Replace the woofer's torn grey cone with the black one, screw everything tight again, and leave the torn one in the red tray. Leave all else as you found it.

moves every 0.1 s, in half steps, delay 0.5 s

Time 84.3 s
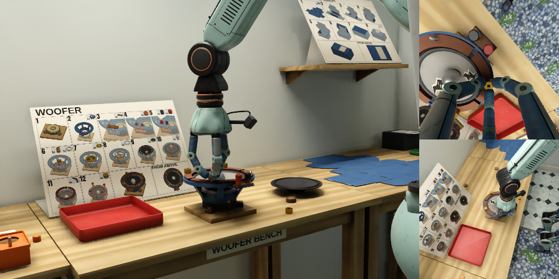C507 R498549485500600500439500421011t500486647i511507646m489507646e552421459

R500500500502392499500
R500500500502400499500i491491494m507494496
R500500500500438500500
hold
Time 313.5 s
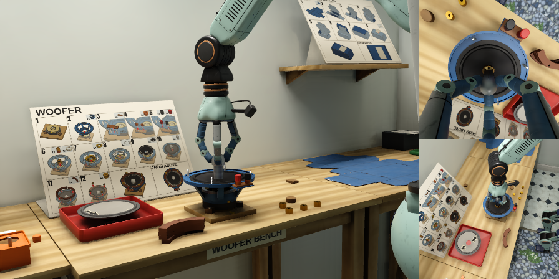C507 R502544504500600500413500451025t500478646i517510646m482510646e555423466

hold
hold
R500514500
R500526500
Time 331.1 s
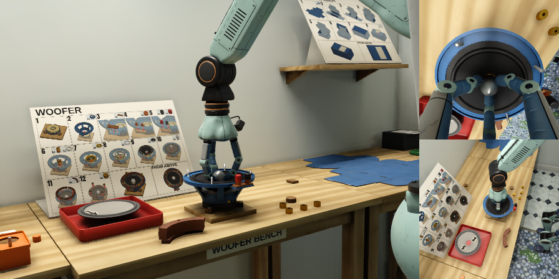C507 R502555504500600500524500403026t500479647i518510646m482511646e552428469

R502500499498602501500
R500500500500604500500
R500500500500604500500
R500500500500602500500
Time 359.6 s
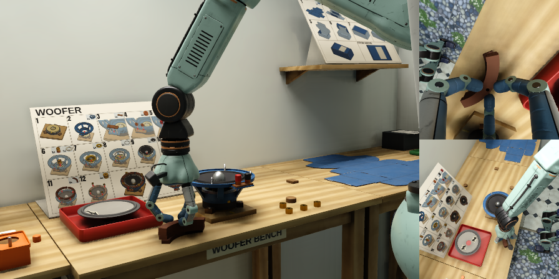C507 R480571466500600500444500583019t500480632i514509632m486508632e532439454

R500444500500516500500
R502420499500534500500
R509404504500564500500
R519402512499590498500
R540418529499602498500
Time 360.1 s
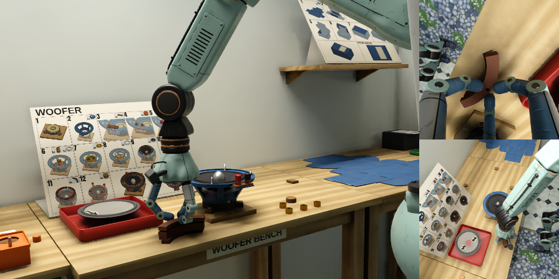C507 R480570466500600500444500583017t500480632i512508632m487508632e533438454

R565444547499602498500i499496498m501496498
R580470556500600500500
R586488562500602500500
R589498562499604498500
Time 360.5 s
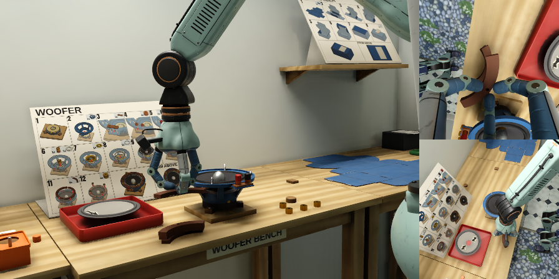C507 R481551467499600500477500597017t500480632i512508632m487508632e540428452

R588502561499602498500
R586504562502600499500
R585506560502600499500i500496499m500497499
R575518552501592497500
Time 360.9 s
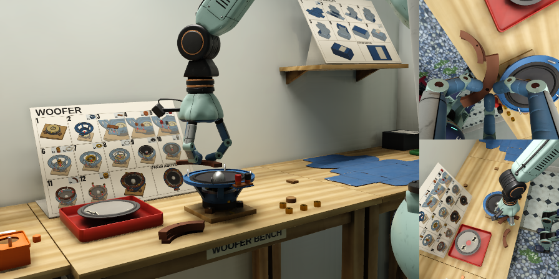C507 R496541478499600500552501585017t500480633i512508632m487508632e553418453

R556526540501574497500
R530520521502542499500
R509506506502514499500
R500500500
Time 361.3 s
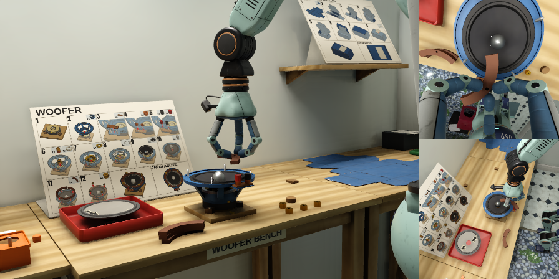C507 R515541492499600500597501523017t500480633i512508631m487508631e563414458

hold
R498502501501498502500
R489512505502496515500
R481520507505494527500t500505497i500497500m500497500
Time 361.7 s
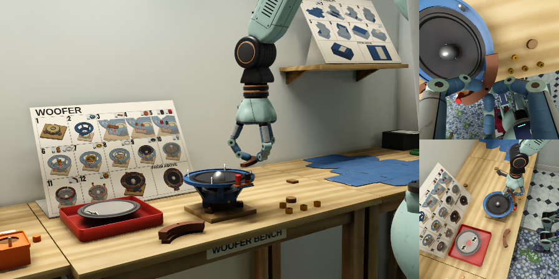C507 R525545499500600500598500478017t500480633i512508631m487508631e567414462

R488518507506496520500
R498514504
R500512500
R500512500
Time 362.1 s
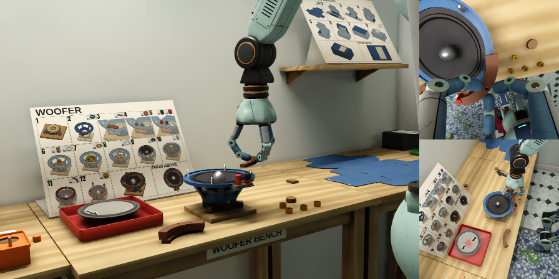C507 R525546499498600500598502478017t500480633i512508631m487507631e567414463

R500512500
R500514500
R498514501500500496500
R498512501497500492500
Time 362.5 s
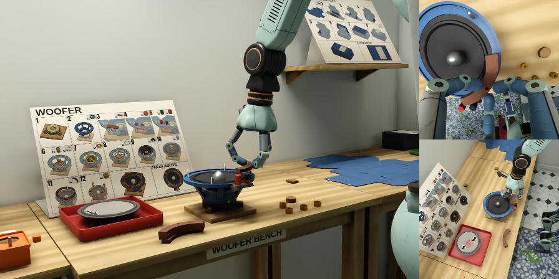C507 R522549500487599503597514481017t500480633i512508632m487507632e567415464

R497512499496500490500
R497512499498500489500
R498508501
hold
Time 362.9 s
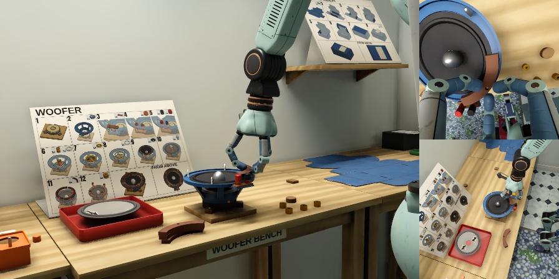C507 R522552500487599503597513481017t500480633i513508632m487507632e566416466

hold
R500502500500502500500
hold
hold
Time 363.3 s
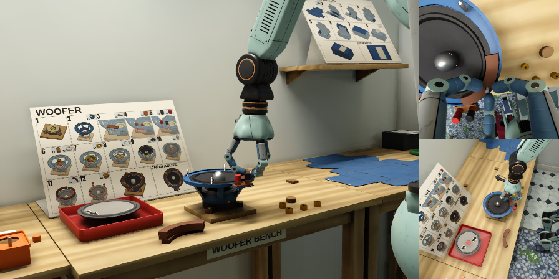C507 R522555500494600501598506481017t500480633i513508632m487508632e563419467

Rt500504497i500497499m500498499
Rt500501499i500499500m500499500
Rt500499500i501501500m499501500
Rt500497500i503502500m497502500
Rt500494500i505503500m495503500
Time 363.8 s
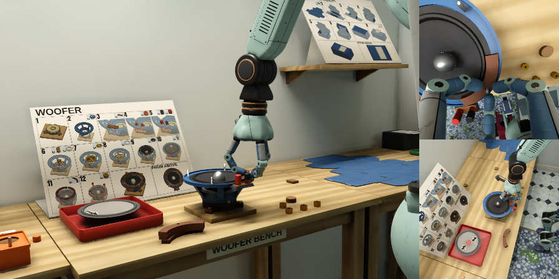C507 R522555500494600501598506480017t500480633i513508632m487508632e562419467

Rt500492500i509505500m491505500
Rt500496500
hold
R500496500i503501501
R500472500500498500500
R496448498500488500500
R480438484499454498500
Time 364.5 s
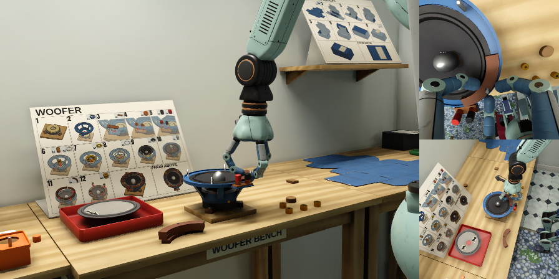C507 R522555500495600501598506480028t500474633i517510632m482510632e562419467

R461444468500422496500
R440464453501406497500
R426486442501404497500
R422498440501404497500
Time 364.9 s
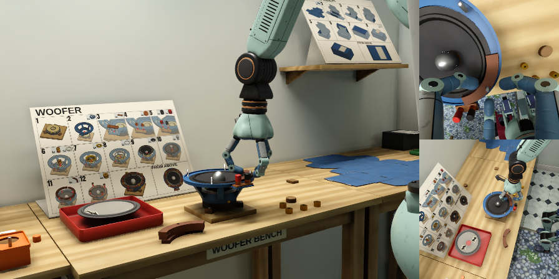C507 R522553500494600501598506480037t500473633i522513633m477513632e564418466

R420500437499402498500
R420502437500402500500
R421506438502406499500
R425520441502406499500
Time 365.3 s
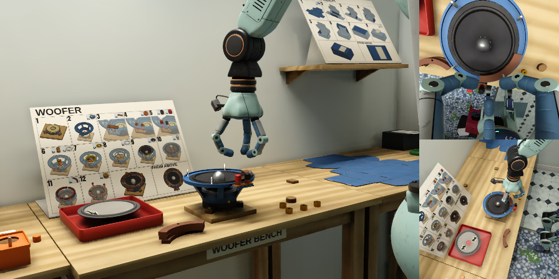C507 R514541493496600499595504531037t500473633i523513633m477513632e565413459

R431538446500404500500
R447564460501402502500
R468582475501408502500
R485586488501432502500
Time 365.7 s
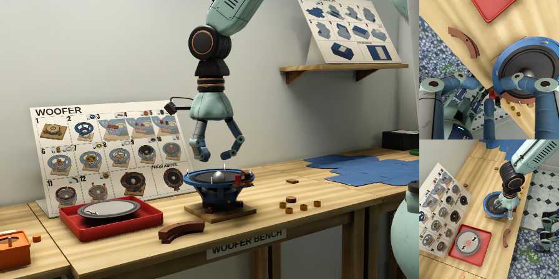C507 R496541479499600498548502588037t500473633i523513633m477513632e555417455

R495574496501460502500
R500542500499482503500
R501514502
hold
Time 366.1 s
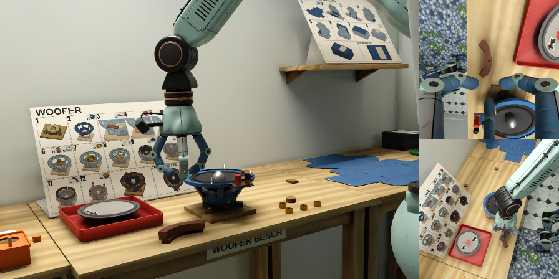C507 R482549468501600500477501597037t500473633i523513633m477513632e543426452

R502500499500500500500
hold
hold
R498522501
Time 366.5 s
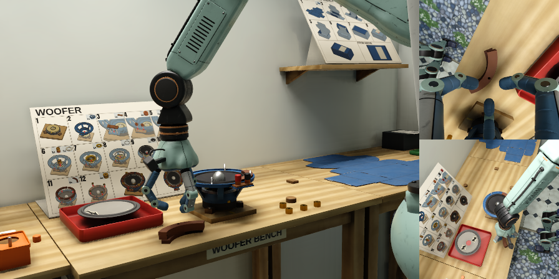C507 R480564466500600500444500583037t500473633i523513633m477513632e535434453

R497544502500498500500
R496544500
R498530501
R502516499
hold
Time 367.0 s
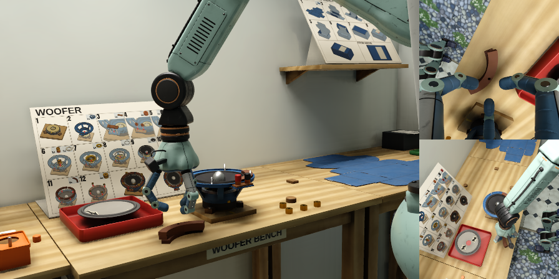C507 R480565466500600500444500583037t500473633i523513633m477513632e535434453

hold
hold
Rt500506500i495497500m504498500
hold
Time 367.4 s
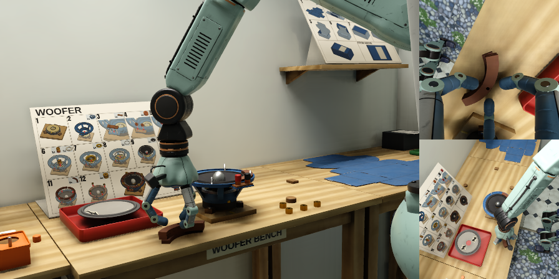C507 R480573466500600500443500582037t500473633i523513633m477513632e532440454

hold
Rt500503500i495497500m504498501
Rt500503500i495497500m504498500
Rt500503500i495497500m504497500
Rt500504500i495497500m504497500
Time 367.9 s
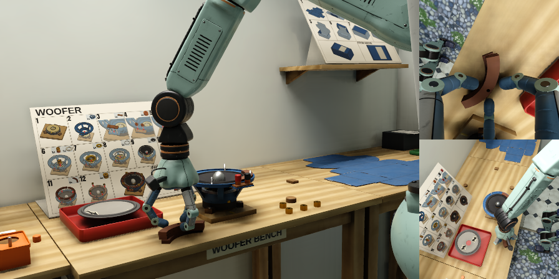C507 R480573466500600500443500582035t500474633i522513633m478513632e531440454

Rt500499500i500500499m504497500
Rt500501499i497498498m502499499
Rt500503497i495496496m504497496
Ri496497497m503498497
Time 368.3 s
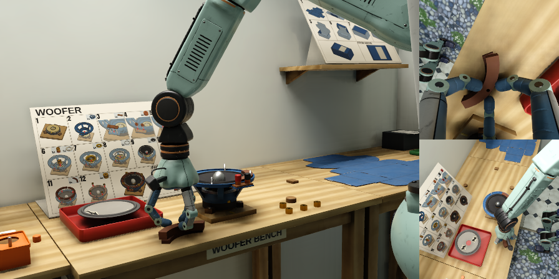C507 R480573466500600500443500582023t500480633i516509633m483510633e531440454

Rt500505498i496496498m503497498
Rm502497499
R500494500t500504498
R500484500
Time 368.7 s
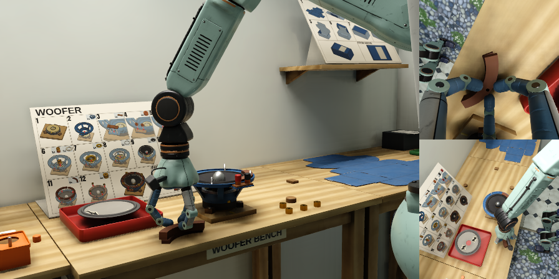C507 R480573466500600500443500582019t500480633i514508633m486509633e531440454

R500464500500494500500
R500444500500482500500i498495497m501497498
R500436500500458500500
R500434500500428500500
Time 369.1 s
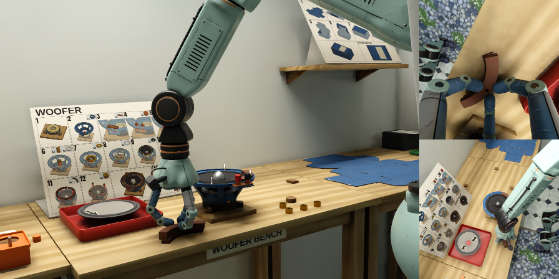C507 R480573466500600500443500582017t500481633i512508633m487509632e531440454

R501438502502410499500
R504438502502404499500
R510440508499404498500
R517442515499402498500
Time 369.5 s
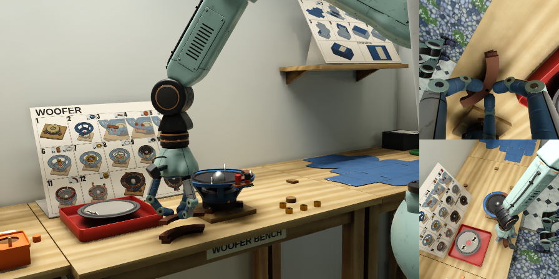C507 R480566466500600500438500579017t500480633i512508633m487508632e535435453

R529454524502402499500
R539470532502402499500
R545486538501404497500
R547498541501404497500t500505497i499495498m500497499
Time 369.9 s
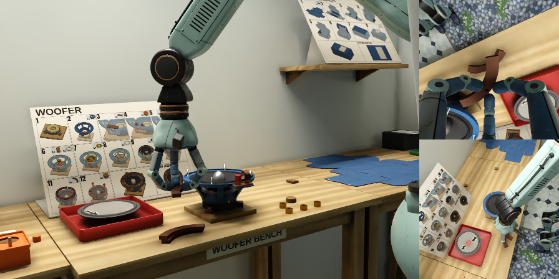C507 R480552466499600500404499527017t500480633i512508633m487508632e541427451

R545510538500404500500
R539524532500404500500
R525524522502428499500
R511514510502466499500
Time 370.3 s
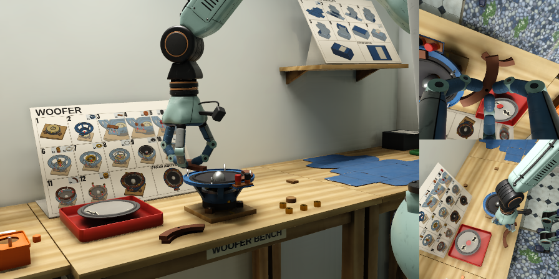C507 R486541472499600500411499454017t500480633i512508633m487508632e549420452

hold
hold
R506510510500496500500
R511520521500490500500
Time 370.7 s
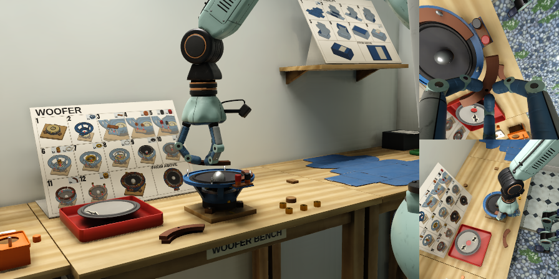C507 R496543480499600499463499407017t500480633i512508633m487508632e553419455

R509522518
R501516506
R500512500
R500510500
